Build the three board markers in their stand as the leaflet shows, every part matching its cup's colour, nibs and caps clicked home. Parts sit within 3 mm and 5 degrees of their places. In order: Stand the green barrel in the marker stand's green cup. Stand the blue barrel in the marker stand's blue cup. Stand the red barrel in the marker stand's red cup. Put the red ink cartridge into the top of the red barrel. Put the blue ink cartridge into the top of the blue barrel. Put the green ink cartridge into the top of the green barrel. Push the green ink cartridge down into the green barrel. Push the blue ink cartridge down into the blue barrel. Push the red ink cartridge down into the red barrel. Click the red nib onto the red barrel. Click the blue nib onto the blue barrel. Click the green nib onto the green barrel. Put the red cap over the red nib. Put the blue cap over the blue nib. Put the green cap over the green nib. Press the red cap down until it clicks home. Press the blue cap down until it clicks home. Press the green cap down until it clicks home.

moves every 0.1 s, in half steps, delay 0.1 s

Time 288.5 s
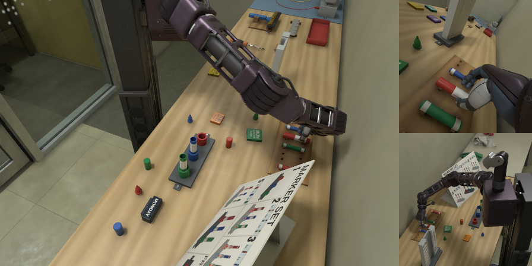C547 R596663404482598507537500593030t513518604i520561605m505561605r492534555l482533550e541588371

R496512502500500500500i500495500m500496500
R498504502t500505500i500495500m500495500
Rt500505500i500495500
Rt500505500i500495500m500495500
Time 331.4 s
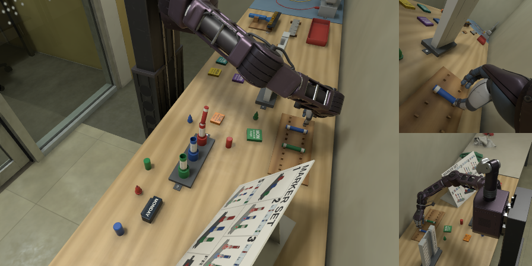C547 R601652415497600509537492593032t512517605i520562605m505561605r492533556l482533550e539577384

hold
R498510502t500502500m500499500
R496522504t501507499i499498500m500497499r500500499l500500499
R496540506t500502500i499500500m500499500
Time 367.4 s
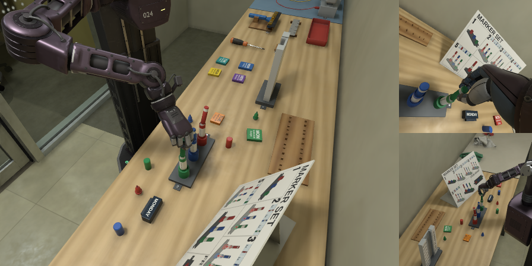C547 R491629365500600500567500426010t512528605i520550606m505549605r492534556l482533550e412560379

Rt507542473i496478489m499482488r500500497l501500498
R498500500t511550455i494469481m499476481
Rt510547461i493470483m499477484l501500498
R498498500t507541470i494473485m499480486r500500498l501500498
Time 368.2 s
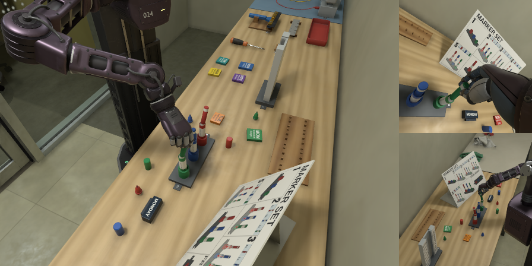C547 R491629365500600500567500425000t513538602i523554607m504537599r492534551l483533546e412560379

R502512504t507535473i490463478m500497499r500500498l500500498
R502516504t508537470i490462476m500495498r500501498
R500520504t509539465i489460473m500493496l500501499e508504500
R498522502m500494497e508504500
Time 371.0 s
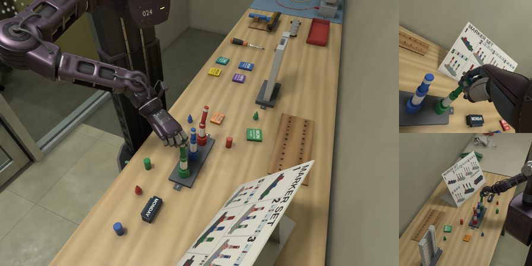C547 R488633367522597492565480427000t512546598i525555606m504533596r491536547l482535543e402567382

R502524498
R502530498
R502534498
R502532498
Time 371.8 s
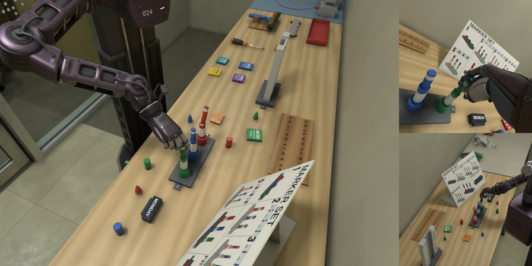C547 R488636367522597492565479427000t512546598i525555606m504533596r491536547l482535543e402569382

R504522498
R504526498
R502532498
R502534498
R502534498
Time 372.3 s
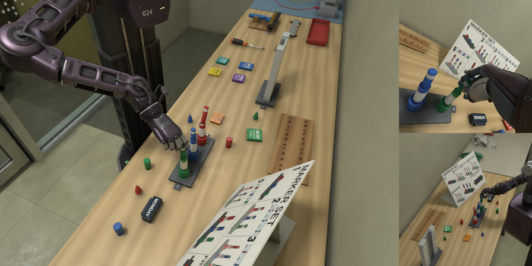C547 R488637367522597492565479427000t512546598i525555606m504533596r491536547l482535543e403569382

R502532498
R502528498
hold
hold
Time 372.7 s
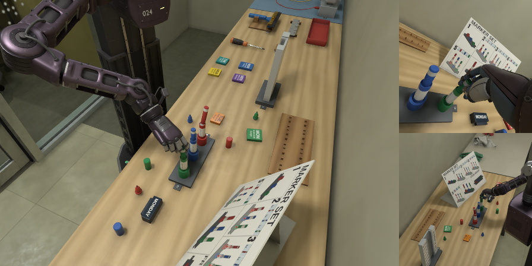C547 R488639367522597492565479427000t512546598i525555606m504533596r491536547l482535543e403570382

hold
R502516498
R502510500t507527478i490473489m500494496
R502506500t502511494i496490498m500498499
R504502500t500499500i500501500m500501500
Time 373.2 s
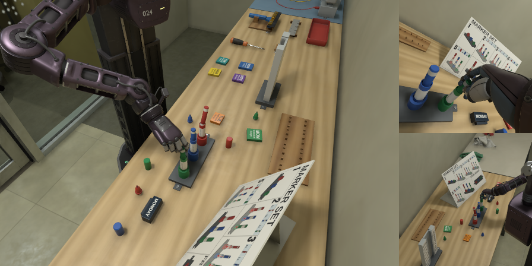C547 R488639367522597493565480427000t511546598i525554606m504533596r491536547l482535543e403570382

R504500500500500500500t500497500i500504500m500503501
Rt500496500i500504500m500505501
Rt499478504i497512499m501525506r500500503l500500502
Rt499470505i495518498m501534507r500499503l500499503
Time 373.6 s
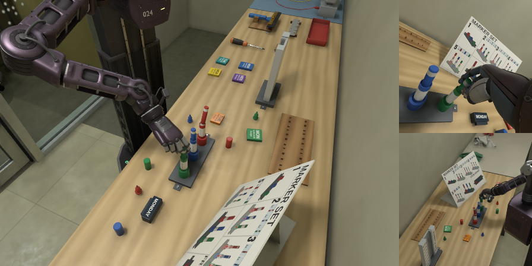C547 R488639367521597493565481427000t513543598i527561606m504535596r491536547l482535543e403570382

Rt498471505i491516497m502541506r500498506l501498505
R502498500t500483502i492509498m502532502r500499504l500499503
R504498498t500492501i497496501m500507502r500500503l500500503
R506498496i501491502m499494502r500500502l500500501
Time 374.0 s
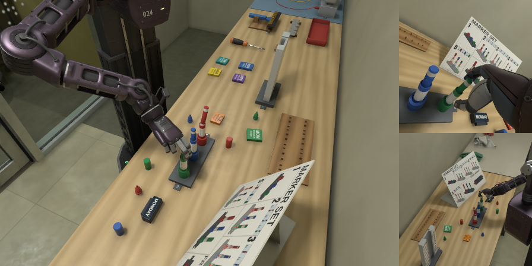C547 R488639367521597493565480427053t512513604i519579604m506579604r491534553l482533547e403570382

R506498498t500498500m499490501l500500501
R506498498i501495500m500494500r500500502l500500501e508494496
R506498498i500498500
R506500496r500500501l501500501
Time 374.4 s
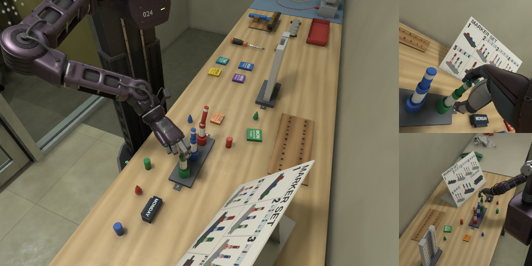C547 R489639366521597493565480427046t512511604i520569605m505569605r491534555l481533549e404570382

R504500498
hold
R502498500
hold
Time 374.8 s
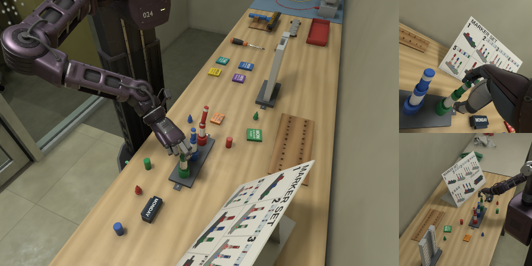C547 R490639365521597493565480427045t512511604i520569605m505569605r491534555l482533550e405569381

hold
hold
hold
hold
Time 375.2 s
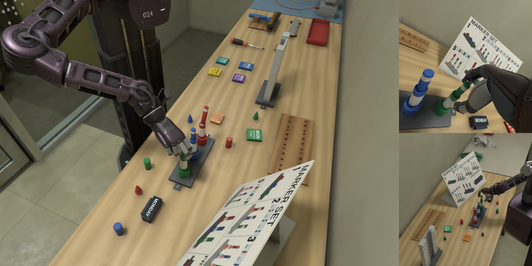C547 R490639365521597493565480427045t512511604i520569605m505569605r491534555l482533550e405569381

hold
hold
hold
hold
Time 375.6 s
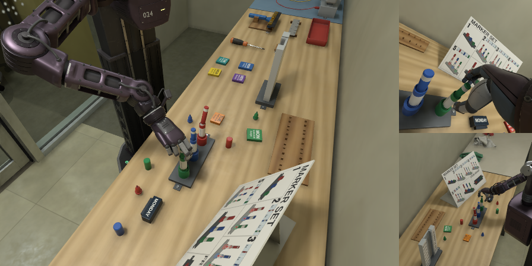C547 R490639365521597493565480427045t512511604i520569605m505569605r491534555l482533550e405569381

hold
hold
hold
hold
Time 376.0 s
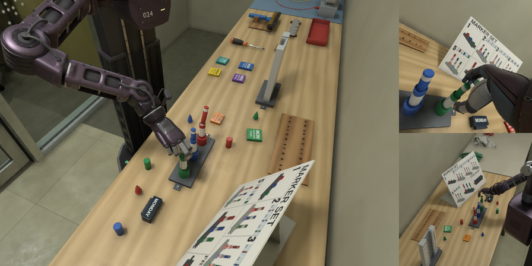C547 R490639365521597493565480427045t512511604i520569605m505569605r491534555l482533550e405569381

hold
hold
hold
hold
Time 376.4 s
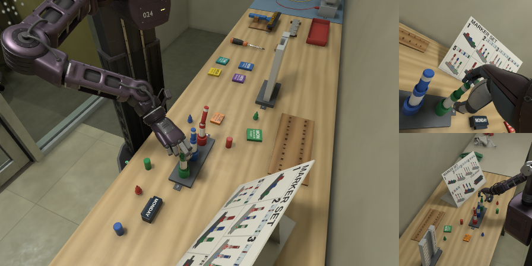C547 R490639365521597493565480427045t512511604i520569605m505569605r491534555l482533550e405569381

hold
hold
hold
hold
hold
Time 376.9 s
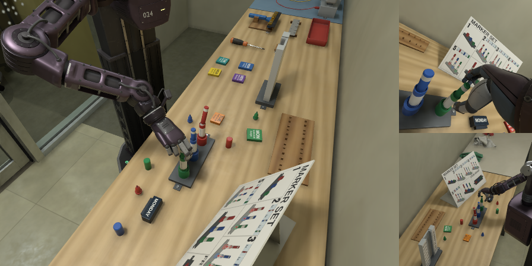C547 R490639365521597493565480427045t512511604i520569605m505569605r491534555l482533550e405569381

R500492502
R500480502
R500460502
R502440504
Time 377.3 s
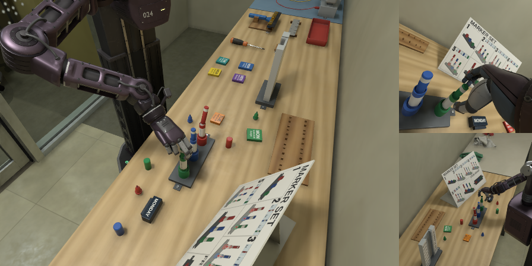C547 R490637365521597493565480427045t512511604i520569605m505569605r491534555l482533550e405568381

R500424504500498504500
R498420506502494508500
R496432510505488516500
R495454516507482522500
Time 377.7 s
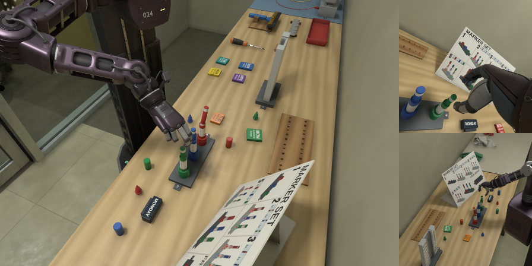C547 R489623365518598494567483428045t512511604i520569605m505569605r491534555l482533550e402562382

R491478520511478532500
R485496521516476539500e522460495
R471508515520478545500e528462493
R456512508524482547500
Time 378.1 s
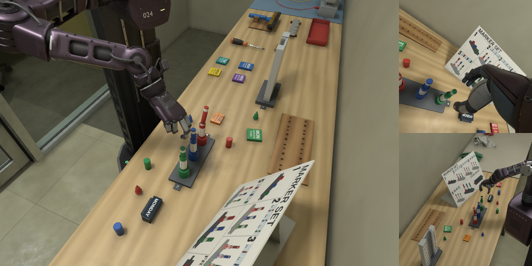C547 R486619369497600504578504438045t512511604i520569605m505569605r491534555l482533550e404555381

R442512501528490545500
R436510497528496543500
R444508494523500533500
R458504496517502523500
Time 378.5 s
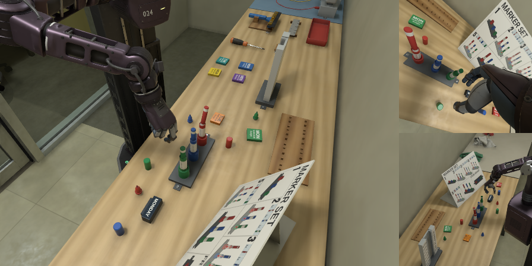C547 R474621369468593520576537447045t512511604i520569605m505569605r491534555l482533550e406551380

R478502497511502512500
R490500500
hold
hold
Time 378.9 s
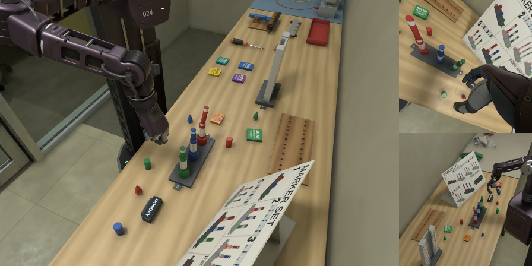C547 R470622369462589526572546449045t512511604i520569605m505569605r491534555l482533550e406551380

hold
Rt504501501i500503500
Rt524513499i501516498m500510502r500499506l500500501
Rt542533489i502534491m500531499r499505527l500500514
Rt542551474i502540484m499549489r495539545l493516534
Rt519559463i501534479m498544483r494577528l486552532
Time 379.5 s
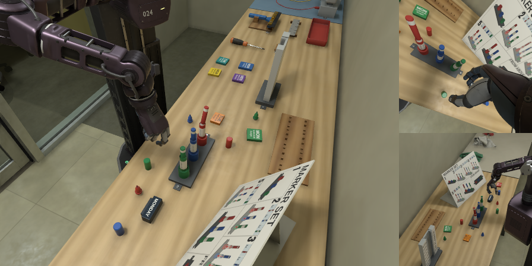C547 R470622369462589526572546449048t535522604i521585604m505580607r492533564l482532553e406551380

Rt492550466r494578502l484565510
Rt485530479i500509491r499549485l489550492
Rt490511492i500502498m500501499l496521489
Rt499497504i501495505m500478513r501495503l499504497
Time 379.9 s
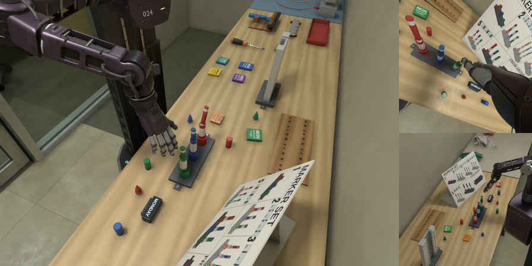C547 R470622369462589526572546449024t552584564i522618583m504624591r485613590l467593580e406551380

Rt495490511i502484514m500433510r503455514l502481510
Rt488485515i502479516m501414477r505420492l511446504
Rt480484512m501436450r505427460l515436478
Rt484490507i501491505r503460452l511455462
